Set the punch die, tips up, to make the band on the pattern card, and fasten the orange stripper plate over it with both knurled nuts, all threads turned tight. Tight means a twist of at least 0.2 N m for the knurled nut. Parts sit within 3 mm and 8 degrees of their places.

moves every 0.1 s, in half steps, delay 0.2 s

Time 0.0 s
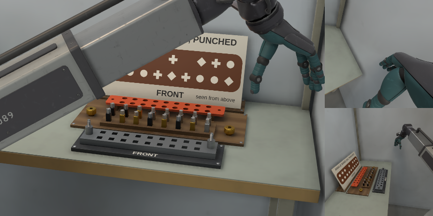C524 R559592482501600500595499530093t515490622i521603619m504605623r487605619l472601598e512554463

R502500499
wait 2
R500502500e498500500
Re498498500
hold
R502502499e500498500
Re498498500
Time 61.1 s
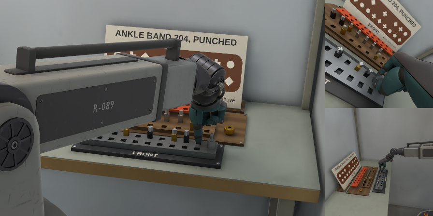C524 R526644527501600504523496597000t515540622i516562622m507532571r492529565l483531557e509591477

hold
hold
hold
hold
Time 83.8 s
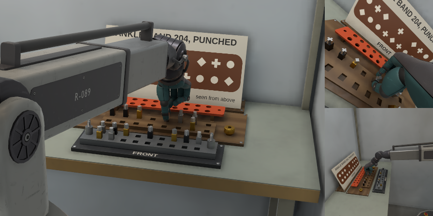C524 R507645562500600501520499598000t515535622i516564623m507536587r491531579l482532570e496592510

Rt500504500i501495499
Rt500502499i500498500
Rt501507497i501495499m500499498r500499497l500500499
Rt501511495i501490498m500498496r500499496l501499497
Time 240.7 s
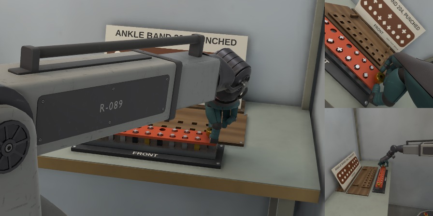C524 R533641523501600500495500600017t517523605i517573605m507536587r491532578l482532570e522588476

R501500502499390504500
R501500502500394502500
R500500502500394502500
R500498502498392501500
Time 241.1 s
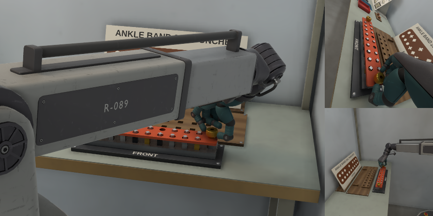C524 R533641524501600501424500565017t517523605i517573605m507536587r491532578l482532570e539588489

R500498502498402501500
R500498502498420501500
R500498500498450501500
R500498500498478501500
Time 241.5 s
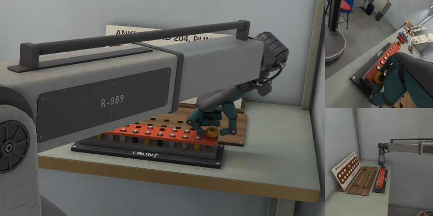C524 R533641524501600502400501494017t516523605i517573605m507536587r491532578l482532570e544589508

hold
hold
Rt500501500
Rt501504499i501496500
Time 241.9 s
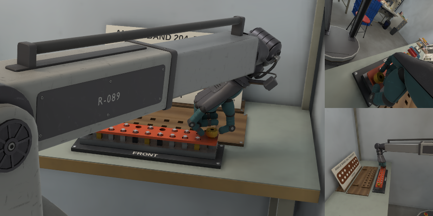C524 R532641524500600501404500471017t516523605i517573605m507536587r491532578l482532570e543589515

Rt501505499i501495500
hold
Rt500503500i500495500
Ri500495499
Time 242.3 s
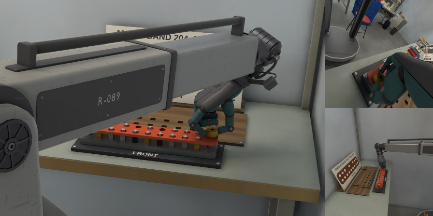C524 R532641524500600501404500471011t517527604i518569605m507536587r491532578l482532570e543589515

Rt500502500i500495499
Rt500500499i500497499m500500499
Rt500505498i501494497m500499497r500499496l501500497
Rt501509496i502490494m500498496l502499496
R502500500i502489494m500498496r500499496
R502500500500512500500t501511496i502488494m500498496r500499496l502499496
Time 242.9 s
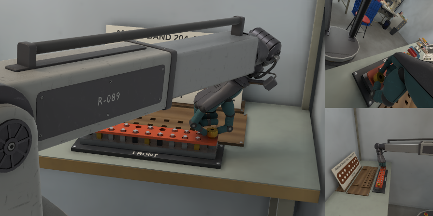C524 R532641524500600501404500471007t517529604i518565605m507535585r492531577l482532568e543589515

R502500500500530500500m500498496r500499496l501499496
R502500499500550502500m500499496r500499496l501499496
R502500499500568502500m500499496r500499496l501500496
R502502499500584500500m500499496r500499496
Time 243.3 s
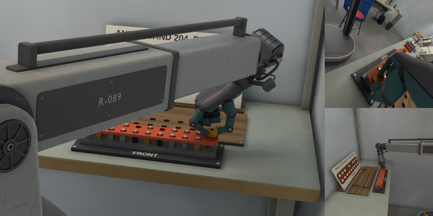C524 R532641524500600501401501487005t517529604i518565605m507533580r492530572l484530563e544589512

R502502499500600500500m500499496r500499496l500500498
R502502499501606502500m500499496r500499496l500500498
R502502499502608500500
R500502498502608500500m500500497r500500496l500501499
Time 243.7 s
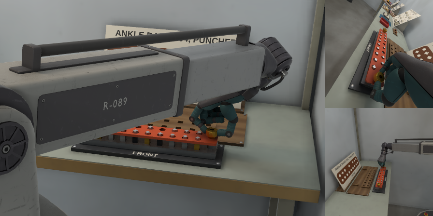C524 R533641524500600500414500551004t516530604i518565605m507532575r492529568l484530559e543588496

R500502498502610500500
R500502498500610498500
R500502498500610498500m500501498r500501497
R500502498502606499500
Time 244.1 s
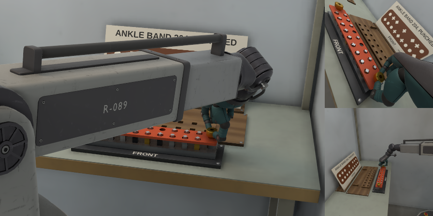C524 R533641523499600500479500598004t516530604i518565605m507532572r492528565l483531557e530588479

R498500500502602499500
R498500500500598498500
R498502500499598498500
R498502500499602496500
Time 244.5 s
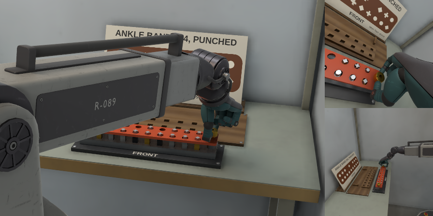C524 R533641523498600501554500584004t516530604i518565605m507532570r492529564l483531557e510588475

R500500502499604496500
R500500502499608498500
R500500502499610498500
R500502502497610497500t503510495l501500500
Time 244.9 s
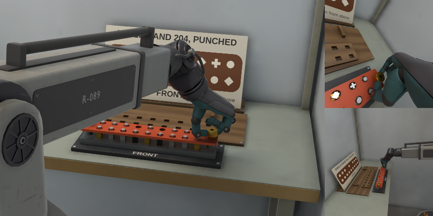C524 R532641522499600502597501523004t516530604i518565605m507532570r492529564l483531557e497588486

R501502502496612499500
R501502502498610500500
R501502502498610500500
R501500502496602501500
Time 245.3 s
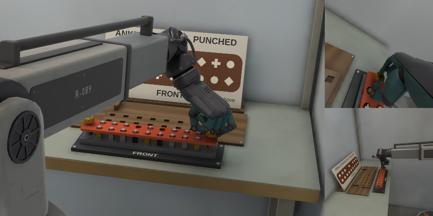C524 R532641523500600502583501444004t517530604i518565605m507532570r492529564l483531556e496588508

R503500503496588501500
R503500503498566501500
R504500501498532501500
hold
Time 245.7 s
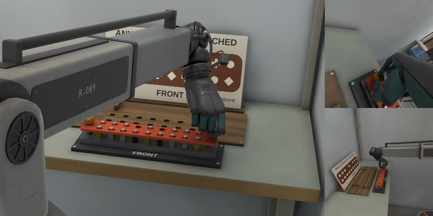C524 R532641523501600501527501404004t517530604i518565605m507532570r492529564l483531556e508589524

hold
R504500501500496500500t502509496i502490495
R504500501500490500500t501504498i501496498r500500499
R502500499500476500500t500499500i500501500r500499500l500500499
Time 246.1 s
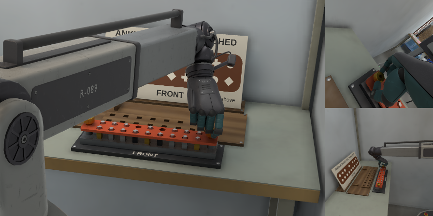C524 R532641523501600501519501402004t517530604i518565605m507532570r492529564l483531556e512589526

R502500499498460501500r499500500l499500500
R504500499498440500500t500499500r500501500l500500501
R502500499500424500500t500499500i500501500r500501500l501500501
R501500496500408500500t500497500i500502500l501500500
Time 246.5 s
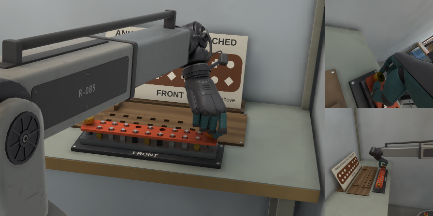C524 R532641523500600500541500409006t517529604i518567605m507532570r492529564l482531556e508589524

R503498497500398498500t498493500i499506500m500500504r500500502l500500502
R502498499502392499500t499494500m500502509r499501505l499501505
R502500499502392500500t500497500m500502509r499501506l500499508
R502500499500392500500m499503509r499501506l500501507
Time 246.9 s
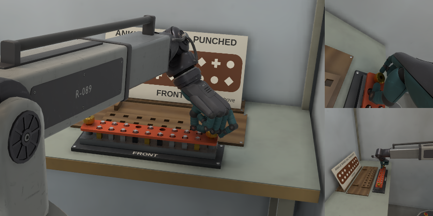C524 R532641523500600500590500457013t516524604i517571605m507532572r492529565l483531557e497589510

R502500499502392499500m499502507r499502505
R502500499504392499500m500502506r500501503l501500505
R504498499504392501500m500501504r500501503l500500505
R504498501502396500500r500500502
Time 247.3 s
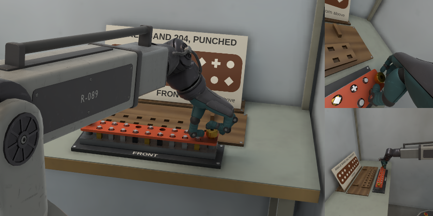C524 R532642523500600500593500536017t517522604i517573605m506535583r491531573l482532565e496588489

R506498501502400500500r500500502
R506498501504402501500l500501502
R503498503503400503500
R501500504501396502500r500500501
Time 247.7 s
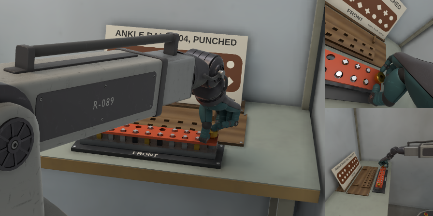C524 R533641523501600499542501591017t517522604i517573605m506536586r491532577l482531569e508588476

R503498505501392502500
R503498503501392502500
R501500502501392504500
R499500504499392504500
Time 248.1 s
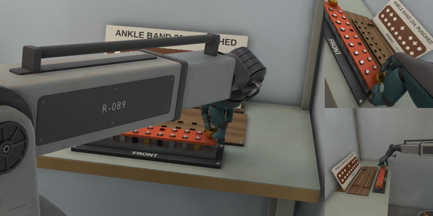C524 R533641523502600500466501594017t517522604i517573605m506536586r491532578l482532570e527588478

R501500502499392504500
R500498502499392504500
R500498502498392501500
R500498502498402501500
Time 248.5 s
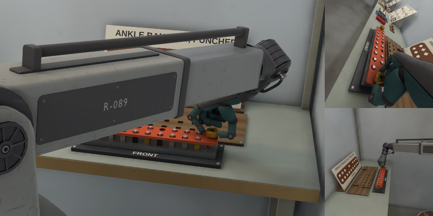C524 R533641524501600501408500540017t517522604i517573605m506536586r491532578l482532570e542589494

R500498502498420501500
R500498502498448501500
hold
hold
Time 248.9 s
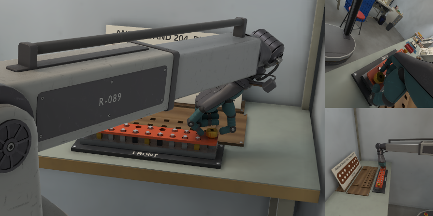C524 R532641524500600501403501476017t517522604i517573605m506536586r491532578l482532570e544589512

R500500498t500501500i500499500
Rt500504500i500496500
Rt501505500i501495500
Ri501495500
Ri501495500
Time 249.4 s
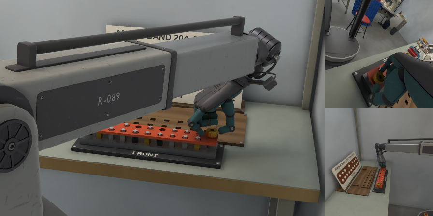C524 R532641524500600500404500471016t517524604i517572605m506536586r491532578l482532570e543589515

Rt500502500i500495500
Rt500502500i501495499
Rt500501500i500498499
R502500500t501507497i502491495m500499498r500499497l501500499
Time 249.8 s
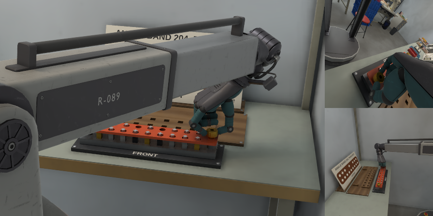C524 R532641524500600500404500471008t518528604i518566606m506536586r491532578l482532570e543589515

Rt501515493i503483490m500498496r500499496l502499496
Rt502520490i505479486m500498496r500499496
R502500500500510500500i504480487m500498496r500499496l502499496
R502500500500526500500t502522489i505479486m500498496r500499496l502500496
R502500499500544502500m500499496r500499496l501500496
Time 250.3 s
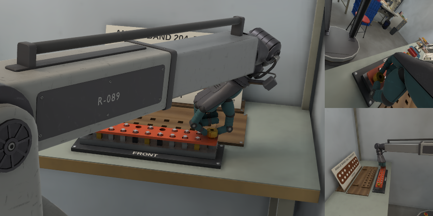C524 R532641524500600500404500472005t518529604i518564605m506534582r492531575l483531566e543589515

R502500499500558502500m500499496r500499496l501499496
R502500499500574502500m500499496r500499496l500500497
R504500499501588502500t504522488m500499496r500499496l500500497
R502500499502586500500m500499496r500499496
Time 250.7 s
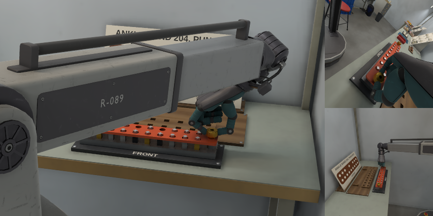C524 R532641524501600500400501509004t516529605i518564605m507533578r492529570l484530561e544589507

R502500499502572500500m500500496r500500496l500501498
R502500499501560502500
R502500500501550502500m500501498r500500496
R502500500502542500500m500501498l501500500
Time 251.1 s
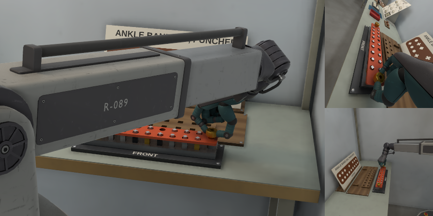C524 R533641524500600500422500563004t516529605i518564605m507532572r492529566l483531558e541588491

R500500498502540500500
R500500498502542500500
R500500498502542500500
R500500498500540500500
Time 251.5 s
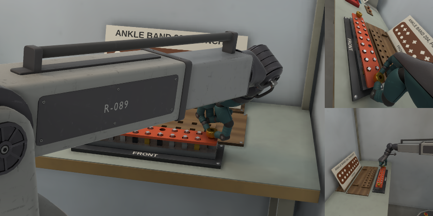C524 R533641523500600500447500585004t516529605i518564605m507533570r492529564l483531557e535588484

R500500498500540500500
R500500498502540500500
R500500498502542500500
R500500498502542500500
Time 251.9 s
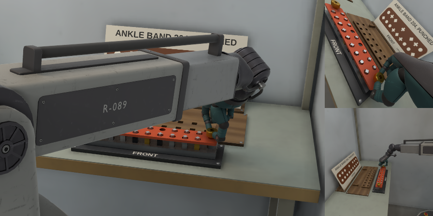C524 R533641523500600500476500597004t516529605i518564605m507533570r492529564l483531556e529588479

R500500500502542499500
R500500500500540498500
R500500500500540500500
R500500498500540500500t505522487i504480487
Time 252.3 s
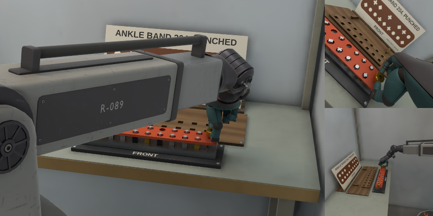C524 R533641523500600501507499600004t516529605i518564605m507533570r492529564l483531556e521588475

R500500498500542498500
R500500500502542499500
R500500500502540499500
R500500500500540498500
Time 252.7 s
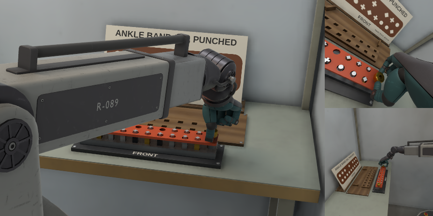C524 R533641523499600500538500593004t516530605i519564605m507533570r492529564l483531556e513588475

R500500500500542500500
R500500500500542500500
R500500500499542498500
R500500500499542498500
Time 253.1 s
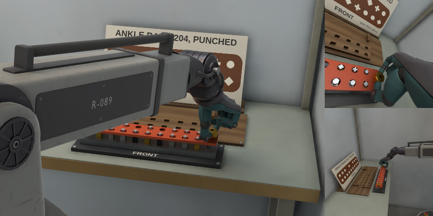C524 R533641523499600501564500577004t515530605i520564605m507533570r492529564l483531556e506588477

R500500500500542498500t507521487i503479487
R500500500500542498500
R500500500500542500500
R500500500498534500500
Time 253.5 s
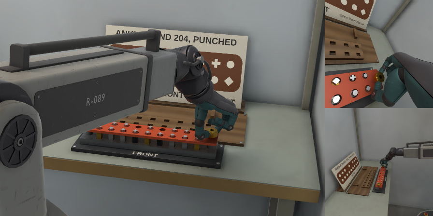C524 R533641523500600502585499553004t515530605i519564605m507533570r492529564l483531556e500588481

R502500500500500500500
hold
hold
hold
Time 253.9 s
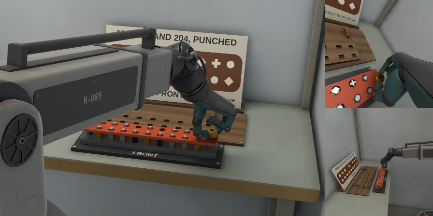C524 R533641522499600502590500544004t515530605i518564605m507533570r492529564l483531556e498588484

Rt508522486
Rt508522487i504480488
Rt504511495i502490495r500500499
Rt499500500i499500500r500500499l501500500
Rt500499500i500501500r499500500l499500500
Rr499500500l500500501
Rt501498500i500501500r500500499l500500501
Rt500498500r501500500l501500500
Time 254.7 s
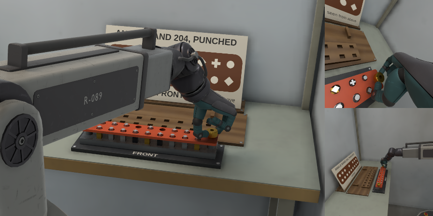C524 R533641523500600502590500544005t514529605i518566606m507533570r492529564l483531556e498588484

Rt500494501i499505500m500500502r500500501l501500502
Rt500492500i498509499m500501508r500500503l500501505
Rt501491501i499510499m500501511r499502509l500500506
Rt501495500m500502511l500501509
Rm500503508r499501504l500501506
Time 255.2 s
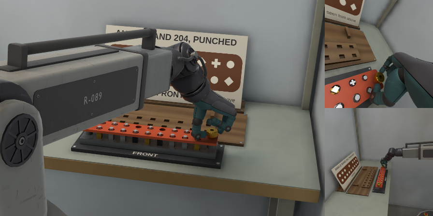C524 R533641523500600502590500543014t515523606i517572606m507533573r492529566l483531558e498588484

Rm500502505r500501503l499501504
R502488500m500501503r500501503l500501502
R502468500r500501503l500501502
R502442500l500500504
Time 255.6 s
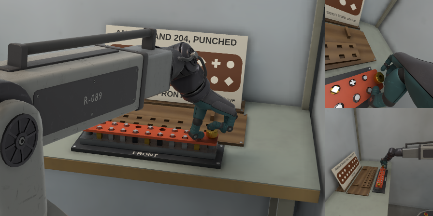C524 R533641523500600502590500543023t516519606i517578605m507536585r492530574l482532566e498588484

R500418498
R502402499r500500501
R502400500
R502414500
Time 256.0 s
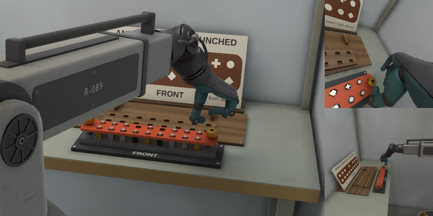C524 R533629522500600502590499543024t516519606i517578605m507536586r492531578l482532570e498578484

R502436500
R502462500
hold
hold
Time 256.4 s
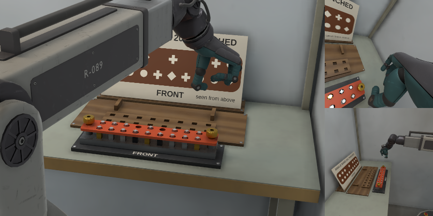C524 R532610522500600502590499543024t516519606i517578605m507536586r492531578l482532570e498562483

hold
hold
hold
hold
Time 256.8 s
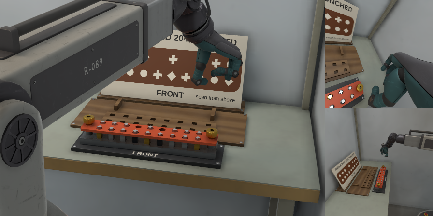C524 R532609522500600502590500543024t516519606i517578605m507536586r492531578l482532570e498561483

hold
hold
hold
hold
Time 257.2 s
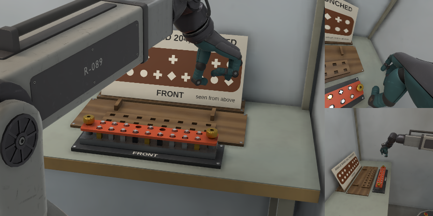C524 R532609522500600502590500543024t516519606i517578605m507536586r492531578l482532570e498561483

hold
hold
hold
hold
